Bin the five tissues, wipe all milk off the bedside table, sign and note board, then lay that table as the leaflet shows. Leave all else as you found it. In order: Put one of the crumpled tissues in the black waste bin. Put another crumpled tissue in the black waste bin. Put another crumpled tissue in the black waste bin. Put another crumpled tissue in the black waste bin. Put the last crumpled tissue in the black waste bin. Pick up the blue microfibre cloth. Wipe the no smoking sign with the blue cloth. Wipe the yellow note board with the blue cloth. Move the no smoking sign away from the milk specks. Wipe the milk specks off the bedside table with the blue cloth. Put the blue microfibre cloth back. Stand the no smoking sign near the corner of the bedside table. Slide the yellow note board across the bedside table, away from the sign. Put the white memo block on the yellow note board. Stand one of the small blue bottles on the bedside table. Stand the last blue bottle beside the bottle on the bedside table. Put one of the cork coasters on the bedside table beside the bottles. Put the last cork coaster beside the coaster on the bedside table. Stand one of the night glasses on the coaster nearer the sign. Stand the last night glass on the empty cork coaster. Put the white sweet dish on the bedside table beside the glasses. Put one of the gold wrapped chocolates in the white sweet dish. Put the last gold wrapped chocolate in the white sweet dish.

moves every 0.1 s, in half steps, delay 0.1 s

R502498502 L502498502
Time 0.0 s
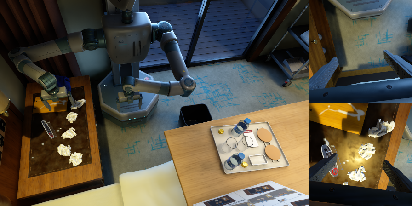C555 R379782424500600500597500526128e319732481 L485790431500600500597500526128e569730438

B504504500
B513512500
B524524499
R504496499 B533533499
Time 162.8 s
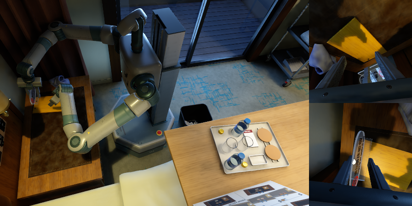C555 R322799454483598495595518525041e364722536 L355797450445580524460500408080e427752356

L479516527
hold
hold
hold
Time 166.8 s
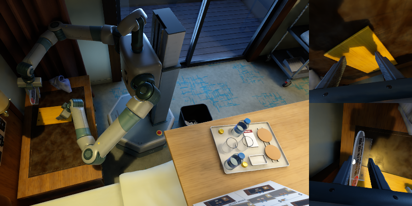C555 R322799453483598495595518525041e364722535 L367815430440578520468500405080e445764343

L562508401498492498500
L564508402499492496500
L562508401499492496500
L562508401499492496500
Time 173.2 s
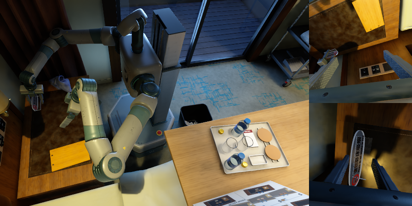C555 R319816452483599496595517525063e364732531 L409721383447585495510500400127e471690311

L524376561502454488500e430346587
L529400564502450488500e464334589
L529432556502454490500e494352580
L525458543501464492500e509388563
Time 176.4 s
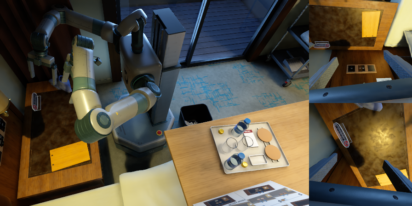C555 R358746453481594472594510469128e369700554 L415701396460589479545499411127e464655331

R591368502476538500500
R589368502475540502500
R589368502475540504500e519410495
R589370502477538506500
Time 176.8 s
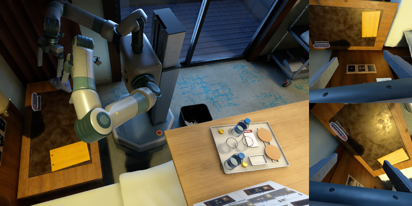C555 R372724453471589464584506446128e372687556 L415701397460589479545499411127e464655331

R585376503479536506500
R577388503481532505500
R560410503483526503500
R544434502487520504500
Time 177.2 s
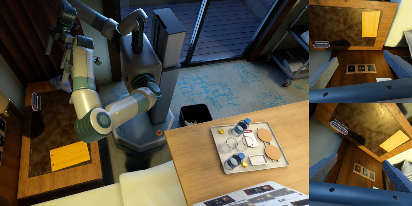C555 R386704453460583460572501430128e376671552 L415701396460589479545499411127e464655331

R526462501
hold
hold
hold
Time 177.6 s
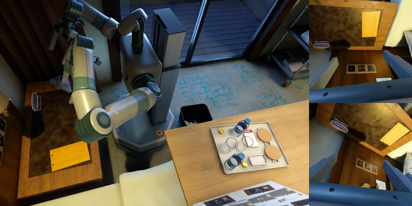C555 R389700453457581460568500427128e378666551 L415701396460589479545499411127e464655330

hold
hold
R502498500
hold
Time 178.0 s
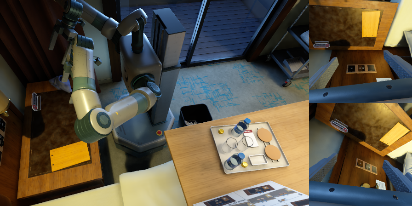C555 R389700453457581460568500427128e378666551 L415701396460589479545499411127e464655330

hold
hold
hold
hold
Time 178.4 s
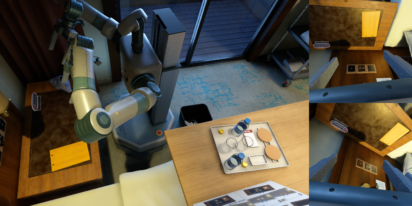C555 R389700453457581460568500427128e378666551 L415701396460589479545499411127e464655330

hold
hold
R502496500 L502496500
R502488500e500488502 L502488500e498492500
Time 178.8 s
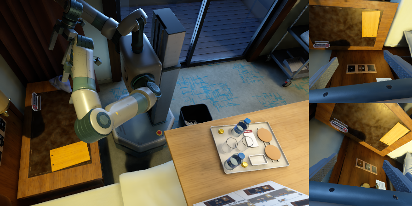C555 R389699453457581460568500427128e378666551 L415701396460589479545499411127e464655330

R502474500e500474502 L502474500e498476500
R502456500e500458502 L502458500e498460500
R502444500e500450500 L502444500e500450500
R502434500e500446498 L502434500e502446500
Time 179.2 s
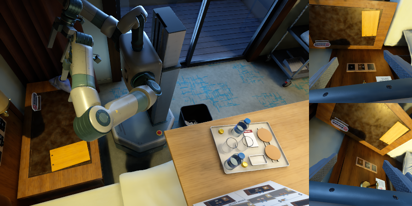C555 R389693453457581460568500427128e378660551 L415695396460589479545499411127e464649331

R502438500e500448498 L502438500e500448500
R502442500e498450498 L502442500e498450500
R502444500e498450500 L502444500e498450500
R502446500e498450500 L502444500e498448500
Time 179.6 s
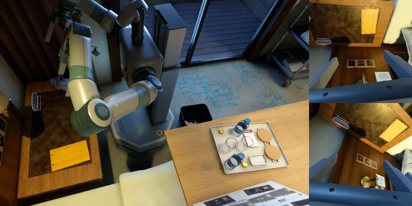C555 R389683453457581460568500427128e378650551 L415684396460589479545500411127e465639331

R504446501e498450500 L502446502e498448500
R504446501e498450500 L502446502e498450500
R502448500e498452500 L502450500e498452500
R502448500e498452500 L502450500e498452498
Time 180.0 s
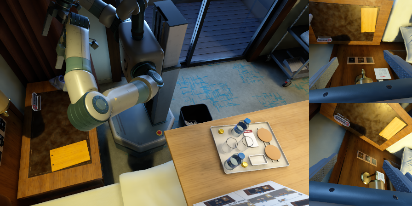C555 R389674453457581460568500427128e378641551 L415675397460589479545499411127e465630331

R502448500e498452500 L502448500e498452498
R502452500e498454500 L502452500e498454498
R502462500e496460501 L504462501e496460497
Re496476501 L504478501e496476497
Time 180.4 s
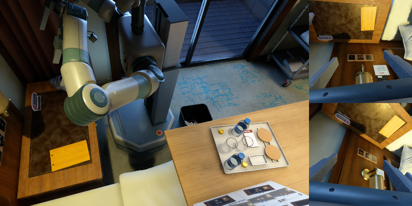C555 R389666453457581460568500427128e378633551 L415667397460589479545499411127e465622331

hold
hold
hold
hold
